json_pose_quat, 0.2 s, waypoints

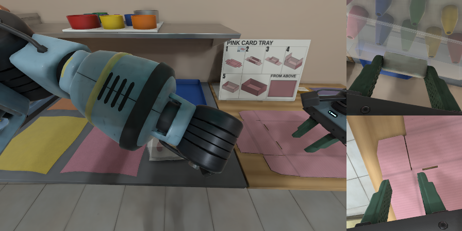R 412 -367 112, 1 1 -100, 100 1 1, 38. L 460 -33 112, 71 5 -71, -8 100 -1, 59. Base. Head 2 44. Camera 216 2 393, 72 2 -70, 3 -100 0
{"right": {"position": [0.412, -0.367, 0.112], "rotation": [0.001, 0.703, 0.712, 0.005], "gripper": 0.038}, "left": {"position": [0.460, -0.033, 0.112], "rotation": [0.383, -0.041, 0.923, 0.010], "gripper": 0.059}, "base": [0.000, 0.000, 0.000], "head": [0.029, 0.770]}

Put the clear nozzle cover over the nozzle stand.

{"left": {"position": [0.460, -0.033, 0.109], "gripper": 0.050}}
